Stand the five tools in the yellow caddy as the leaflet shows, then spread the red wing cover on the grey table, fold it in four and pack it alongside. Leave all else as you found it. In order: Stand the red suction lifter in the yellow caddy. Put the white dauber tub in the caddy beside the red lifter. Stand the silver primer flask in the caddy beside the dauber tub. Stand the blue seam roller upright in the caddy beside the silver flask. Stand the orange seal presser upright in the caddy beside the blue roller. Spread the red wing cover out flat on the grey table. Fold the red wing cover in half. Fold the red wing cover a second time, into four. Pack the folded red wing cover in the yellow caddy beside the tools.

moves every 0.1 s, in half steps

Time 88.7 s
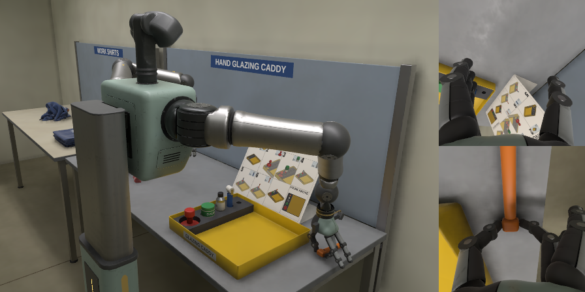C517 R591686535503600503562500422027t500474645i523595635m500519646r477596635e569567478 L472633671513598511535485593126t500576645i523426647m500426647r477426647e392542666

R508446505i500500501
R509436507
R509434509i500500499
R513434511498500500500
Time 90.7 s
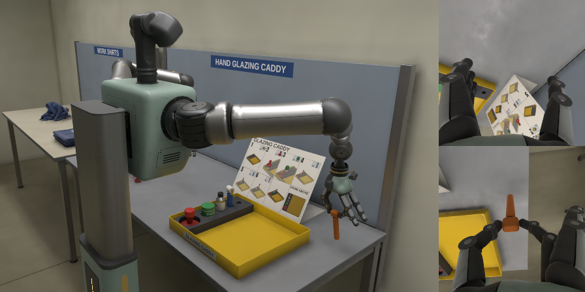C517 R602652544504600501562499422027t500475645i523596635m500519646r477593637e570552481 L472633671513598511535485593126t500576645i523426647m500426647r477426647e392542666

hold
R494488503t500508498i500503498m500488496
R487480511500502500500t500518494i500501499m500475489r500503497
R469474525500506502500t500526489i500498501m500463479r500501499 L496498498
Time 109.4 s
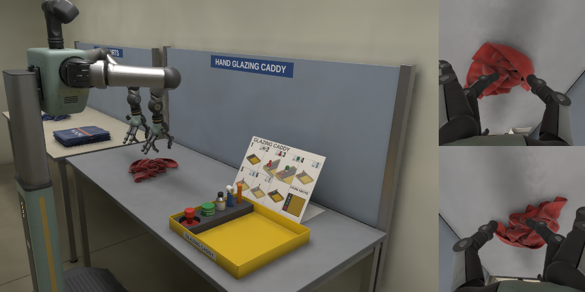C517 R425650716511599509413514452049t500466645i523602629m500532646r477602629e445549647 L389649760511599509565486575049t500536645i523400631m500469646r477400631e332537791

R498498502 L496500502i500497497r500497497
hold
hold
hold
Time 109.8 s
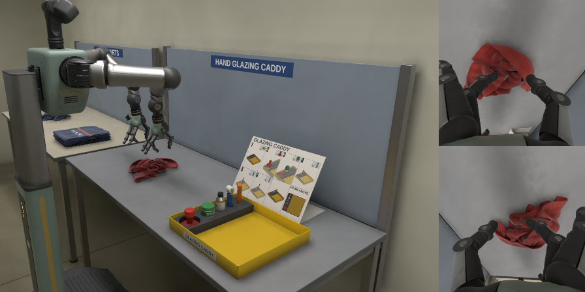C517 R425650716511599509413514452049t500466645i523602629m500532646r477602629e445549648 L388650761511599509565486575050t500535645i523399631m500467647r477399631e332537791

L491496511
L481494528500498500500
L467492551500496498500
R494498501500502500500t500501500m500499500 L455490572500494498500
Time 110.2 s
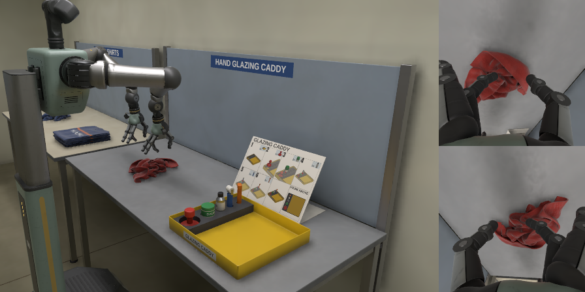C517 R425650716511599509413514452049t500466645i523602629m500532646r477602629e445549648 L383649769511599509563486576050t500535645i523399631m500467647r477399631e326536794

R483500506498504500500t500504500m500495500 L448488583500494498500
R468506515498506502500 L445488587500494498500e412506534
R447512527498512504500t500504500m500495500 L443488589500494498500e407506529
R428516537497516506500t500504500m500496500 L445488589500492498500
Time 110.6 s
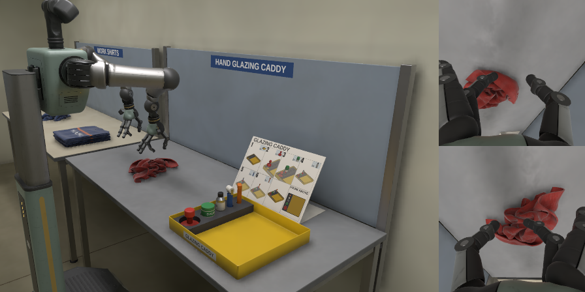C517 R418651719509599507411512457042t500469645i523602629m500528646r477602629e443551654 L373646786512599510560485579050t500535645i523399631m500467647r477399631e306536802

R416518542497518506500t500504500m500497500e466508583 L447488587500492498500e414510518
R413518546497520506500i500499501m500495499r500500501e457502586 L447486587500494498500e419516510
R411520546497520508500t500510498i500497503m500485496r500497503e454518578 L445488587500494498500
R409524543497520508500t500502500i500501500m500500501r500501500 L445488587500492498500
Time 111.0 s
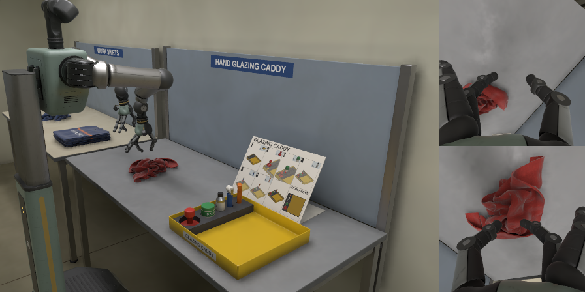C517 R397656731505600503404505472027t500475644i523601630m500519645r477601630e434554672 L360644808513599510554485582050t500535645i523399631m500467647r477399631e287537804

R416530540497520508500t500505499i500499501m500495499r500499501 L450486582502492498500
R424540537497518506500t500498501i500501499m500507502r500501499 L455488574502494500500
R437552530498514504500t500498501 L466490555500496500500
R451560523498510504500i500504497r500503498 L479494534
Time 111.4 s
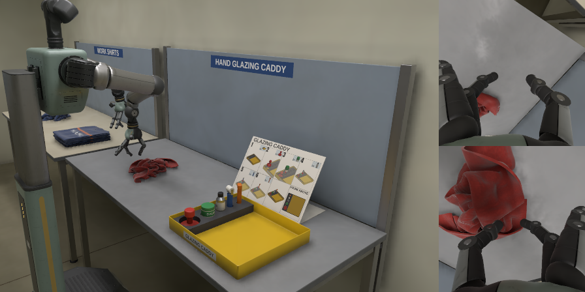C517 R381667739501600500401501484031t500475645i523600632m500523646r477600631e422563684 L350642823513599510551484585050t500535645i523399631m500467647r477399631e276538804

R469550513500508504500 L491496513502498500500
R482534504i500503497r500502498
R490516501i500501499
L500496496
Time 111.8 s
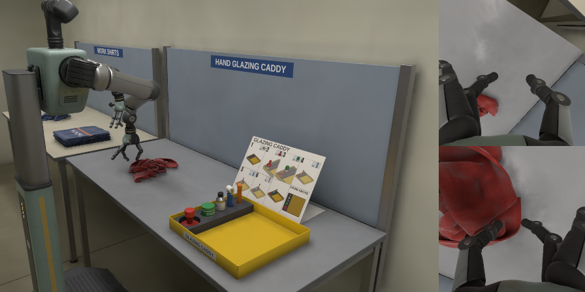C517 R377673741500600500401500487033t500474645i523603629m500524646r477603629e417569687 L350642824513599511550484585050t500535645i523399631m500467647r477399631e275538804

hold
hold
hold
hold
R502498496 L501498494
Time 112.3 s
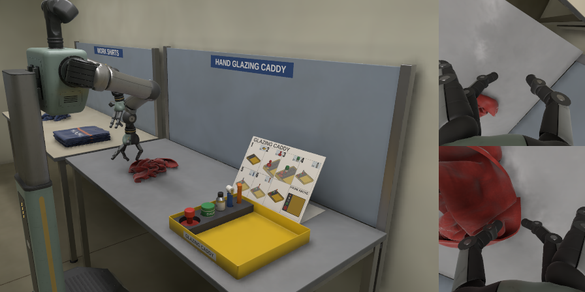C517 R377673741500600500401500487033t500474645i523603629m500524646r477603629e417569687 L350642825513599511550484585050t500535645i523399631m500467647r477399631e275538804

R503498494 L503498494
hold
hold
hold
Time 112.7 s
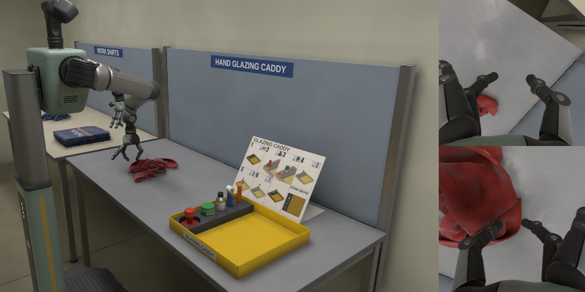C517 R377673740500600500401500487033t500474645i523603629m500524646r477603629e417569687 L350642824513599511550484585050t500535645i523399631m500467647r477399631e276538804

R496502496500492500500t500501500m500499500
R495506493500482500500
R493514493500470500500
R489520493500460500500
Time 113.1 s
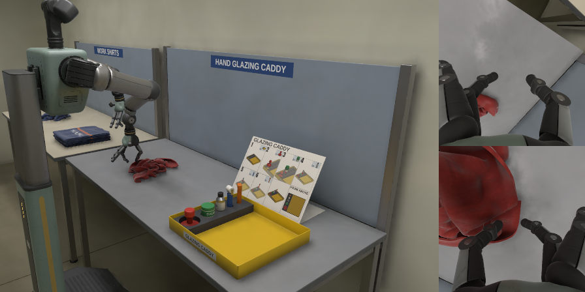C517 R376676740500600500405500470031t500475645i523603629m500524646r477603629e416569688 L350642824513599511550484585050t500535645i523399631m500467647r477399631e276538804

R489526491500460500500
R491530491500468500500
R497534494500484500500
R498534498502494500500
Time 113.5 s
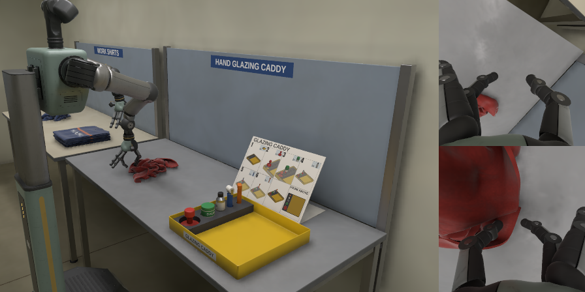C517 R375682739500600499412500452031t500475645i523603629m500524646r477603629e414572689 L350642824513599511550484585050t500535645i523399631m500467647r477399631e276538804

R500532496
R500528498e487512507
R500520498
R500512498t500499500
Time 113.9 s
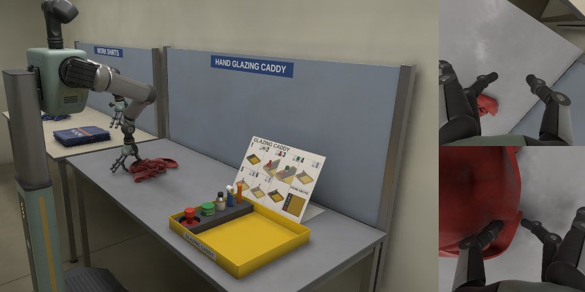C517 R375688739500600500412500452030t500476644i523603629m500524646r477603629e412574689 L350642824513599511550484585050t500535645i523399631m500467647r477399631e276538804

R498510496
hold
Rm500501500 L500498498
Rm500501501
Rt500497502
R498504496m500501501
R498502496t500499502m500500501
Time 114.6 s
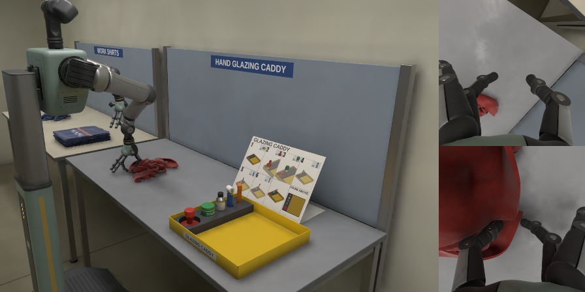C517 R375688739501600500412501452030t500475644i523603629m500523647r477603629e412574689 L350642824513599511550484585050t500535645i523399631m500467647r477399631e276538804

Rt500503501m500496500
Rt500504500m500495500
Rt500505500m500494500
Rt500505500m500495500
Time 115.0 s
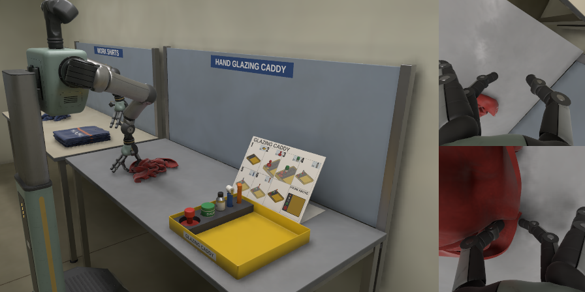C517 R375688739501600501412501452024t500477645i523603629m500519647r477603629e412574689 L350642824513599511550484585050t500535645i523399631m500467647r477399631e276538804

Rm500495500
Rt500504500m500494500
Rt500504500m500494500
Rt500504500m500494499
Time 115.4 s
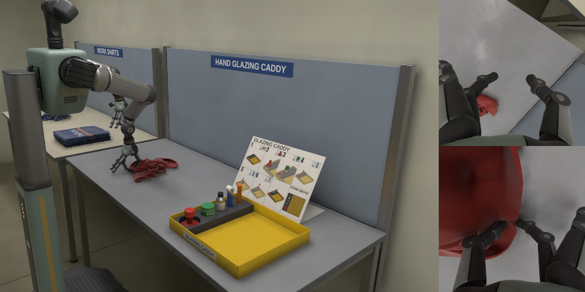C517 R375688739501600501412501452014t500482645i523603629m500513647r477603629e412574689 L350642824513599511550484585050t500535645i523399631m500467647r477399631e275538804

Rt500504500m500494499
Rm500494500
Rt500504500
Rm500495500
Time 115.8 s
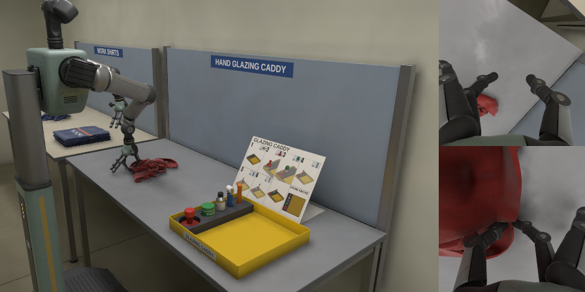C517 R375688739500600501413501452006t500484645i523603629m500508647r477603629e412574689 L350642824513599511550484585050t500535645i523399631m500467647r477399631e275538804

Rt500499501m500494500
Rm500494499
Rm500493499
Rt500506498i500499501m500490495r500499501
Rt500517493i500495504m500476486r500495504
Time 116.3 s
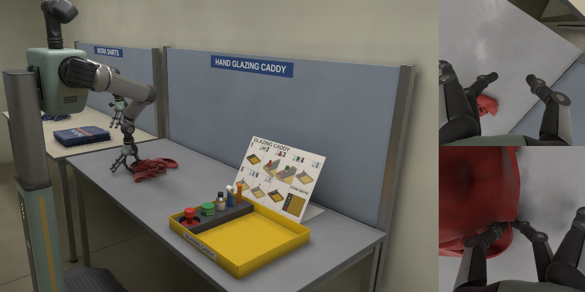C517 R375688739500600500413500452004t500483645i523603629m500505648r477603629e412574689 L350642824513599511550484585050t500535645i523399631m500467647r477399631e275538804

Rt500526487i500494505m500465474r500494505
Rt500527486i500494505m500464472r500494505
Ri500494505r500494505
R499502494i500494505m500464473r500494505
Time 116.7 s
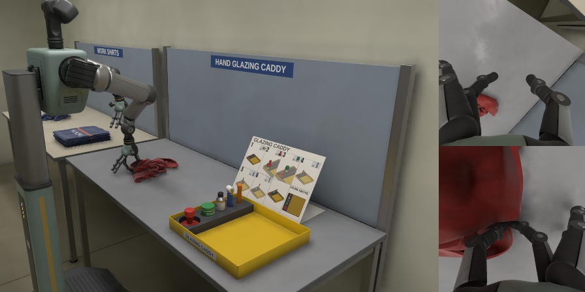C517 R375688739500600500412500452000t500486644i523597634m500503646r477596635e412574689 L350642824513599511550484585050t500535645i523399631m500467647r477399631e275538804

Ri500493505r500493505
Ri500493505r500493504
hold
Ri500495503r500495503
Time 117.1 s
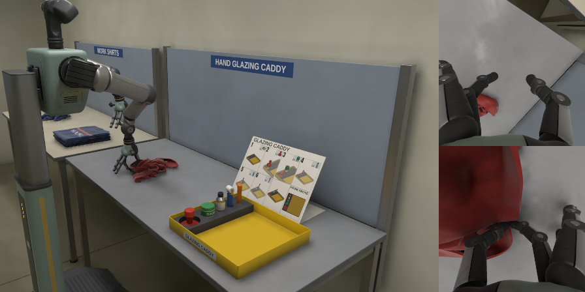C517 R375688739500600500413500452000t500486644i523589640m500503646r477588640e412574689 L350642824513599511550484585050t500535645i523399631m500467647r477399631e275538804

R499496494r500493504
R499488494r500493504
R500474496i500497501
R500460498i500497502r500497501
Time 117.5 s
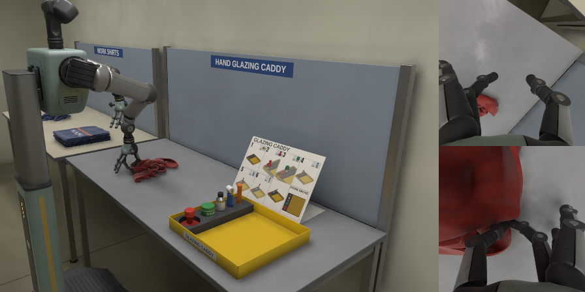C517 R375685739500600500412500452000t500486644i523585642m500503646r477581644e413573689 L350642824513599511550484585050t500535645i523399631m500467647r477399631e275538804

R498456498i500496502r500497501
R500458498i500496502
R500468498i500499500r500498501
R500480496i500499500
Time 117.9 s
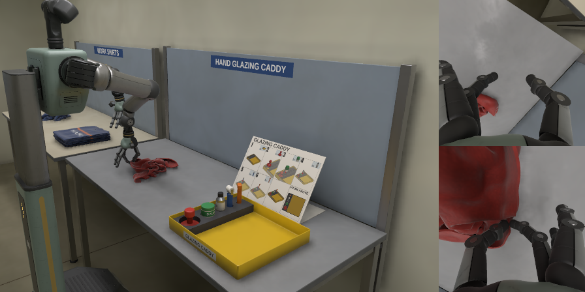C517 R375677739500600500412500452000t500486644i523581644m500503646r477579645e416568689 L350642824513599511550484585050t500535645i523399631m500467647r477399631e275538804

R498490498i500498501
Ri500497501
R500498498i500497501
hold
R500498496
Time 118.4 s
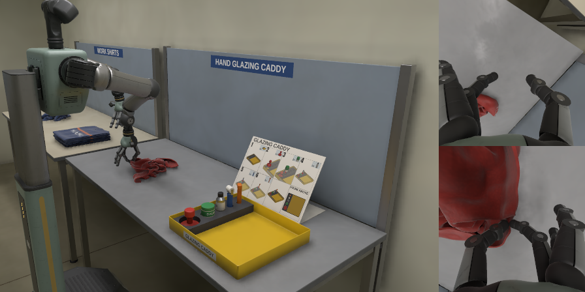C517 R375676739500600500412500452000t500486644i523578645m500503646r477578645e416568689 L350642824513599511550484585050t500535645i523399631m500467647r477399631e275538804

R500492496
R500484498
R500468498502502500500
R502450496504504502500
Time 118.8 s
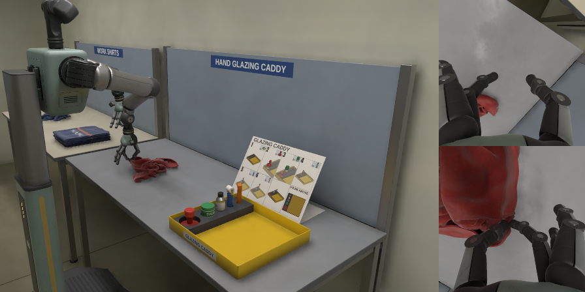C517 R375672739500600500412500452000t500486644i523578645m500503646r477578645e417566688 L350642824513599511550484585050t500535645i523399631m500467647r477399631e275538804

R506430497509510509500
R508414497515514514500
R512400497521518514500e560458442
R513396495523520516500e556456437
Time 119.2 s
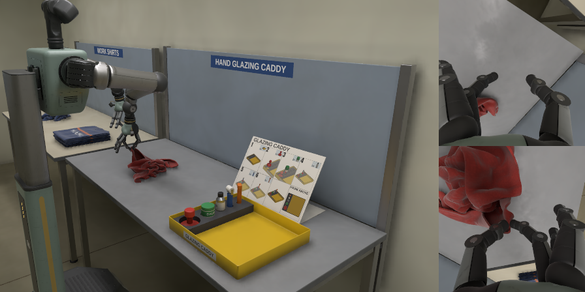C517 R377654739492599512408497461000t500486644i523578645m500503646r477578645e428557679 L350642824513599511550484585050t500535645i523399631m500467647r477399631e275538804

R513394495522522518500e553458431
R512394497522522518500
R510394497522520518500
R510394497522520518500
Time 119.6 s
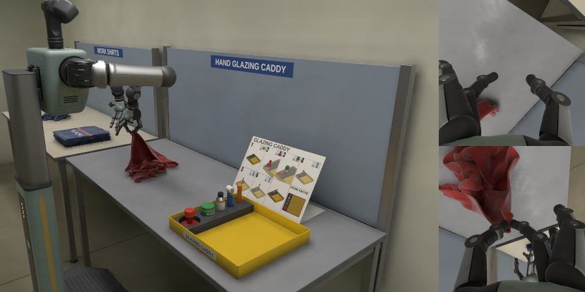C517 R379631739482594530404490476000t500486644i523578645m500503646r477578645e439549663 L350642824513599511550484585050t500535645i523399631m500467647r477399631e275538804

R512396497520520518500
R512396497520520518500
R510394499522520518500
R508394501522520518500e516474439 Le506502501
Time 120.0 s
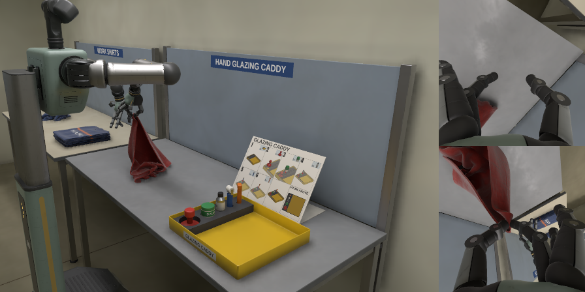C517 R382607740476584548403479489000t500486644i523578645m500503646r477578645e445544647 L350642824513599511550484585050t500535645i523399631m500467647r477399631e275538804

R501398506518516518500e508472459
R494396516516514518500e505472474
R490398525512512519500e503474488
R485400529510510519500e500474500
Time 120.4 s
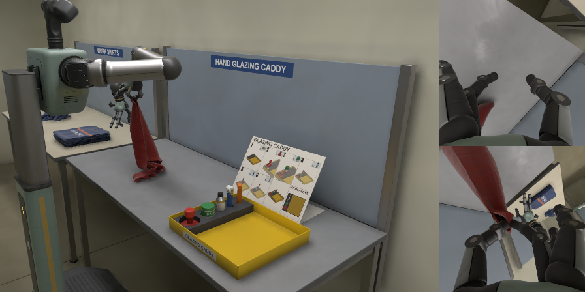C517 R381587743473575560405469496000t500486644i523578645m500503646r477578645e446537641 L350642824513599511550484585050t500535645i523399631m500467647r477399631e275538804

R483400528510510519500e497472506
R483400528512510519500
R483400528512510519500
R483398528512510519500
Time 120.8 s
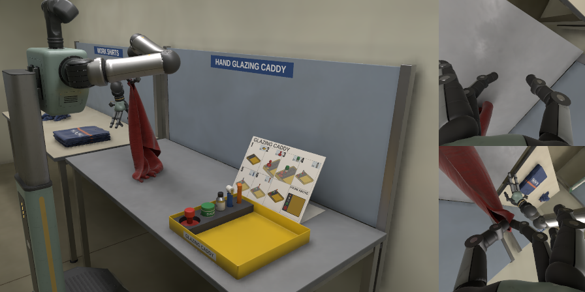C517 R377563751467565568411454501000t500486644i523578645m500503646r477578645e445531643 L350642824513599511550484585050t500535645i523399631m500467647r477399631e275538804

R483400528510508519500
R483400528510508519500
R483400528512510519500e490474517
R483400527512510519500e488470517
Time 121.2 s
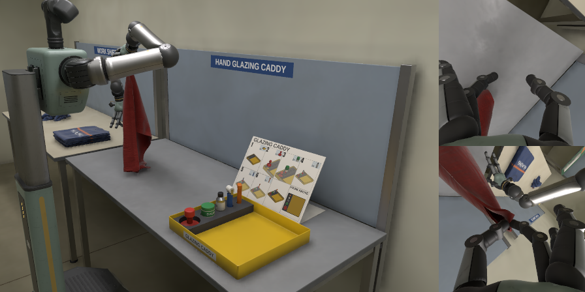C517 R374544757463556574418443502000t500486644i523578645m500503646r477578645e443525647 L350642824513599511550484585050t500535645i523399631m500467647r477399631e275538804

R481398526512510519500
R483400527512510519500
R483400527512510519500
R488406525510510517500
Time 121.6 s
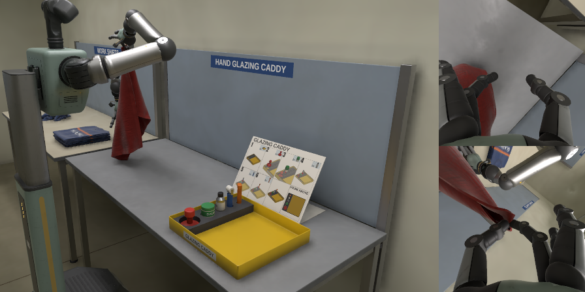C517 R370519766462542582429430503000t500486644i523578645m500503646r477578645e440519653 L350642824513599511550484585050t500535645i523399631m500467647r477399631e275538804

R499434512509508511500
R515466495508506503500
R537512475505506490500
R552546459502504480500e521516448
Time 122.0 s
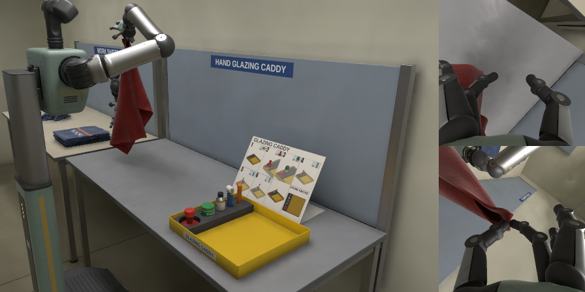C517 R373512766466538586430429503000t500486644i523578645m500503646r477578645e440517651 L350642824513599511550484585050t500535645i523399631m500467647r477399631e275538804

R561564450500504476500
R561568448500504476500
R559570450499502474500
R559570452499502474500
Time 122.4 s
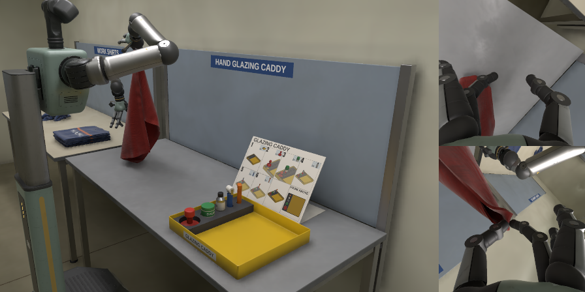C517 R385525757474542587420441505000t500486644i523578645m500503646r477578645e445523637 L350642824513599511550484585050t500535645i523399631m500467647r477399631e275538804

R561570452499504474500
R561570450499504474500
R561570450499504474500
R563570450499504474500e501532432
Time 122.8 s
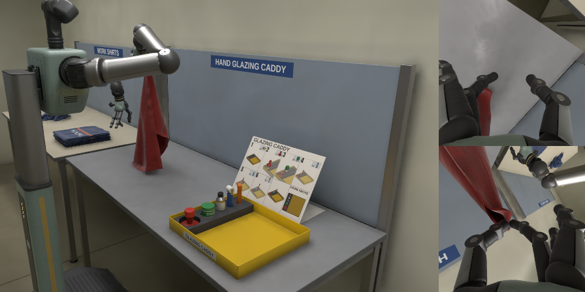C517 R399541747485547587410458507000t500486644i523578645m500503646r477578645e447531622 L350642824513599511550484585050t500535645i523399631m500467647r477399631e275538804

R561570448496504476500e497530431
R560570446494502475500e492530435
R554568445490502477500e492526439
R552568441486500477500e487514446 L500498496t500498500i500498498m500502500r500498498
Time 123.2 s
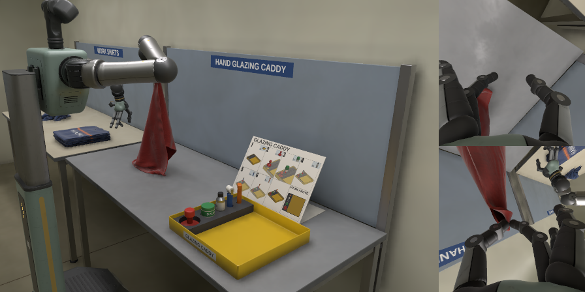C517 R414558735497552585403478510000t500486644i523578645m500503646r477578645e445537607 L350642824513599511550484585050t500535645i523399631m500467647r477399631e275538804

R548570436480500478500e489514451 L505500486500502500500m500504499
R545566434478500480500e488510459 L511504473498502502500t500493499i500500499m500511498r500500499
R545566434478498480500 L523508452498504504500t500499500i500498498m500501500r500498498e534500503
R547568434478498480500 L533512433498506504500t500499500i500496496r500496496e550496503
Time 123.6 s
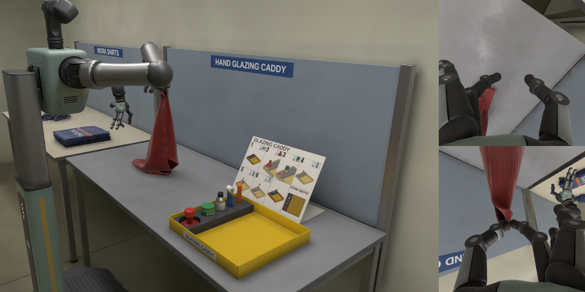C517 R425574721506564576401496511000t500486644i523578645m500503646r477578645e442540596 L353643818512599509552486584040t500531645i523402633m500474646r477402633e279538804

R547566434478500480500 L540514423497506506500i500496496r500496496
R545566434476500480500 L542516418495506506500
R544568436476500480500 L545516414495508506500i500496496r500496496
R544568436478500480500 L540516416495508506500i500496496r500496496
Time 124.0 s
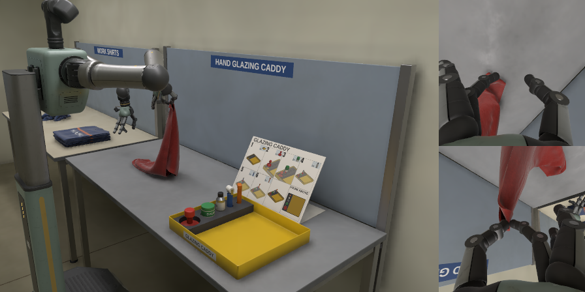C517 R435587709514574566401511510000t500486644i523578645m500503646r477578645e439542589 L361646803509599507556489582044t500532645i523402633m500470647r477402633e293539804

R545568434478500480500 L543516414495508506500i500496496r500496496
R542564436478500480500 L540516416495506506500e580508486
R542564438478500480500 L543516414495506506500
R538558443480498482500 L542516416497508506500
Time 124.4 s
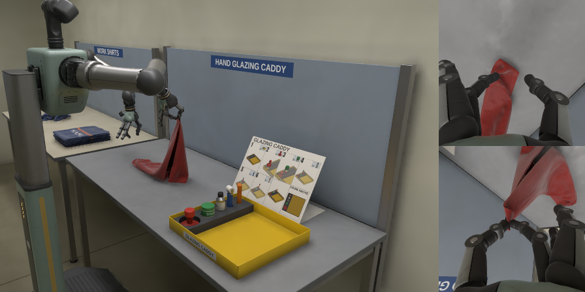C517 R446605693527581552404529505000t500486644i523578645m500503646r477578645e436545583 L372651782504600503561495579044t500532645i523402633m500470647r477402633e310541801

R526544458485498486500 L540514422497508506500i500496496r500496496
R517526473491500491500 L533514431496506504500
R505512488 L525510450496504502500i500494494
R498502498498502498500 L513506469498502502500
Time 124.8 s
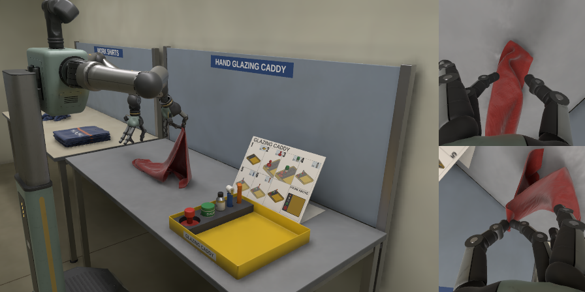C517 R451612686533583546407536502000t500486644i523578645m500503646r477578645e435547580 L381654767501600500565499576044t500532645i523402633m500470647r477402633e323545796

L503502486r500496496
Li500496496
hold
L498498500i500496496
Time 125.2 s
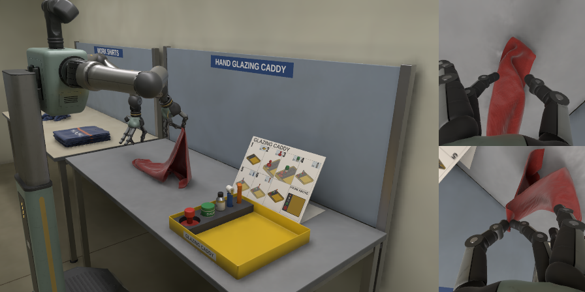C517 R451612687533583545407536502000t500486644i523578645m500503646r477578645e435547580 L381654765500600500565500576044t500532645i523401633m500470647r477403634e325545795

Li500496496r500496496
Li500496496
R496496502 L496498502
R494496503 L496498504
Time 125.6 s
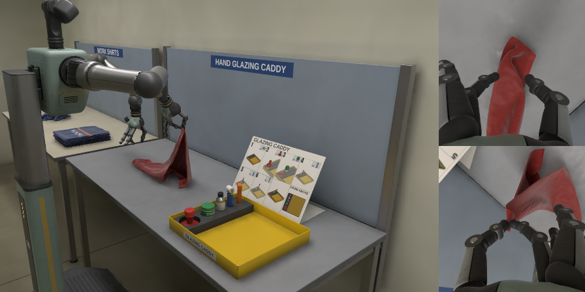C517 R451612687533583545407536502000t500486644i523578645m500503646r477578645e435547581 L382654765500600500565500576044t500532645i523402633m500470647r477403634e325545795

hold
Li500496496r500496497
hold
hold
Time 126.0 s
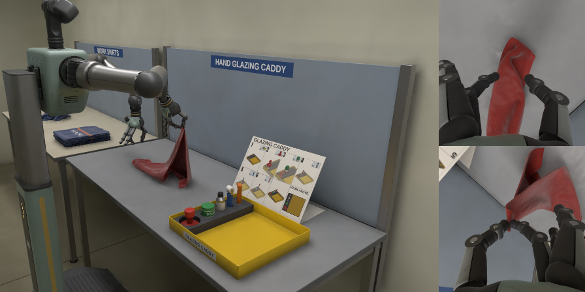C517 R451612687533583545407536502000t500486644i523578645m500503646r477578645e435547581 L381654766500600500565500576044t500532645i523402633m500470647r477402633e325545795

Lr500496496
Li500496496
Lr500496497
hold
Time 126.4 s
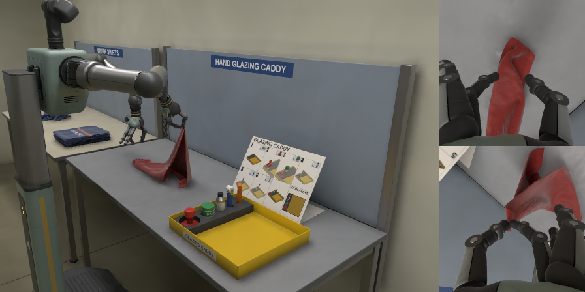C517 R451612687533583545407536502000t500486644i523578645m500503646r477578645e435547581 L381654766500600500565500576044t500532645i523402633m500470647r477400631e325545795

Li500494494
Lt500499500i500495496m500501500
L498506504500494500500t500496500m500504500
L499514508498482500500t500495499i500497497m500508498r500501501
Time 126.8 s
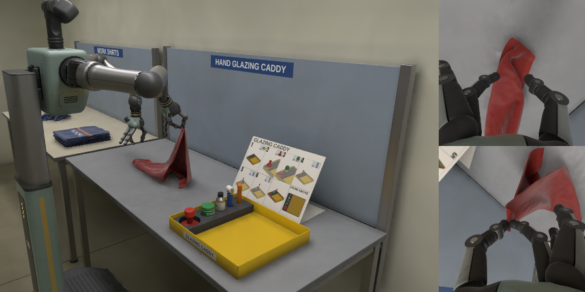C517 R451612687533583545407536502000t500486644i523578645m500503646r477578645e435547581 L382655766500600500563500578041t500531645i523399630m500472647r477397629e325546795

L499526514496464502500t500499500i500498498m500501500r500501500e498522500
L500540520494448501500t500498500m500501500e496532500
L502548524494438501500t500493499i500502501m500510498r500502502e494538499
L504550524494436501500t500500501i500499500m500500501r500499499
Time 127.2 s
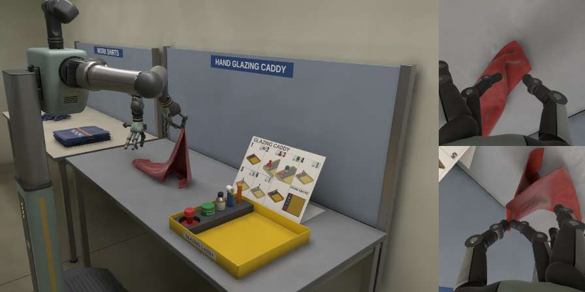C517 R451612687533583545407536502000t500486644i523578645m500503646r477578645e435547581 L382665771500600496526504596031t500527644i523399630m500478646r477398629e324552795

L504550524492434501500t500500501r500499500
L502550524492434499500m500495501
L500550524494442499500t500501500
L500548518496454500500
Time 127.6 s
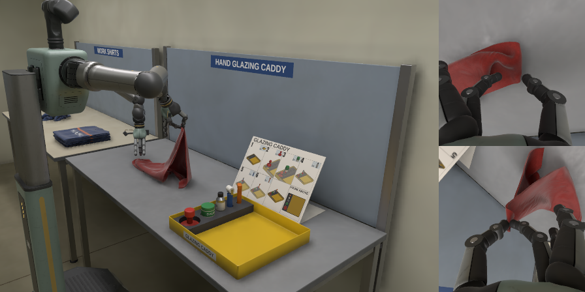C517 R451612687533583545407536502000t500486644i523578645m500503646r477578645e435547581 L383675776502600491485509598035t500528645i523398629m500475647r477397629e321562795

L501544510498470500500
L500540504500486500500
L500536502
L496534500
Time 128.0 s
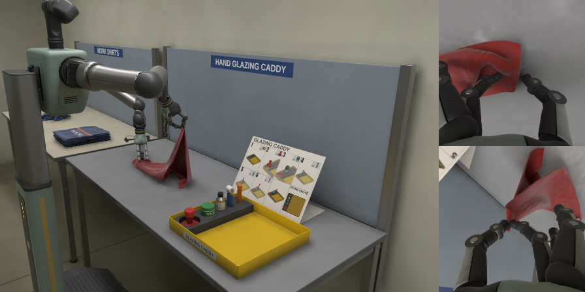C517 R451612687533583545407536502000t500486644i523578645m500503646r477578645e435547581 L383685777503599490470510595036t500528645i523398629m500474646r477397629e322569793

L498526500
L498518500500500500500
L496512498
hold
